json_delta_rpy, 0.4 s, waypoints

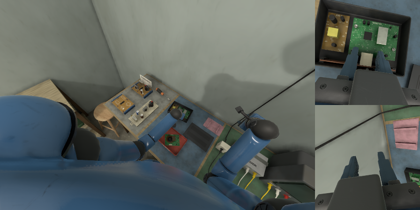R 505 -371 1077, 64 -23 -73, -62 41 -67, 42. L 577 -27 839, 55 -16 -82, -28 -96 1, 38. Base. Camera 99 21 1622, 54 17 -83, 30 -95 0

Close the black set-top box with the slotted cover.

{"right": {"position": {"x": -19.8, "y": 20.4, "z": -33.6}, "rotation": {"roll": -2.3, "pitch": 5.2, "yaw": 15.4}, "grip": 0.77}, "left": {"position": {"x": -24.1, "y": -9.8, "z": 30.5}, "rotation": {"roll": 0.0, "pitch": 4.8, "yaw": -1.5}, "grip": 0.76}}
